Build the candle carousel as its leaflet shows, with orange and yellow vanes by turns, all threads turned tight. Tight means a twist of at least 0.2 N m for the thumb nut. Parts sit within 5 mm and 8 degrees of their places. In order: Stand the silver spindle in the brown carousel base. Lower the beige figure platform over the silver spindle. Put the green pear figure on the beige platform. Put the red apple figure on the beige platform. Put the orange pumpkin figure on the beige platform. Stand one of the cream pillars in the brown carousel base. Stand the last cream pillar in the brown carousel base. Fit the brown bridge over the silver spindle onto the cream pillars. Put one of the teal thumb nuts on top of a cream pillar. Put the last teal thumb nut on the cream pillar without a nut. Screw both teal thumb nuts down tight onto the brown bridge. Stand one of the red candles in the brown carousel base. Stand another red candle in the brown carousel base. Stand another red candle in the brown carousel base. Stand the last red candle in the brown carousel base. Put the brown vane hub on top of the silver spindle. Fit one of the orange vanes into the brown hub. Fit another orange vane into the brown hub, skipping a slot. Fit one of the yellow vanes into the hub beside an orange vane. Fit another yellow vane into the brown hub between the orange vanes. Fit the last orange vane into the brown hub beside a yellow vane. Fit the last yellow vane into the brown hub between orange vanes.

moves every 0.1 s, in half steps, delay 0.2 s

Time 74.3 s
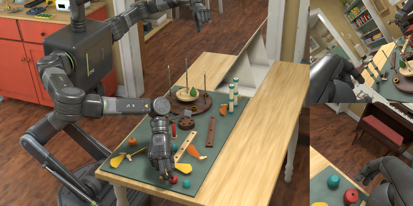C531 R496729507519598488478492403043t515518624i524576625m506576625r490540566l479539559e418663521 L540678706502585448480551583015t515474624i516432625m506456574r490460566l479461560e466670771

R502528498t500503500i500498500m500498500
R503534496t500505500i500496500m500495500
R503530494i500496500
R501518496t500504500i500496500m500495500
Rt500504500i500496500m500495500
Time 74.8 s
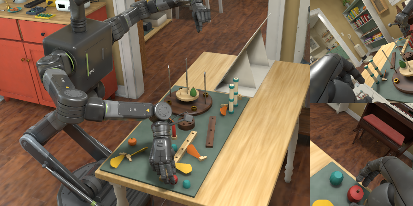C531 R497735507519598488478492403036t515522624i524573625m506572625r490540566l479539559e420666521 L540678706502585448480551583015t515474624i516432625m506456574r490460566l479461560e466670771

Rt500504500i500496500m500495500
Rt500504500i500496500m500495500
R498498500t500501500i500496500m500495500
Rt500499500i500496500m500501500
Rt500505499i499500500m500499499
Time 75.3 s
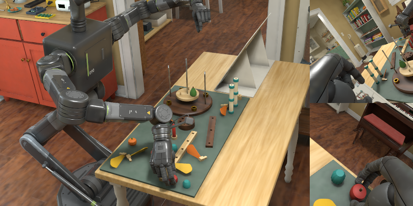C531 R497736507519598488478492403027t515525625i524567625m506566626r490540566l479539559e420667521 L540678706502585448480551583015t515474624i516432625m506456574r490460566l479461560e466670771

R498496500t501512497i499499499m500496498r500500498l500500498
R498480500t501515497i499497499m500494498r500500497
R498462500t500510498m500495498r500500497l501500497e496478499
R498456500i499495499m500494498r500500497e496474499
R496460499r500500497l501501498
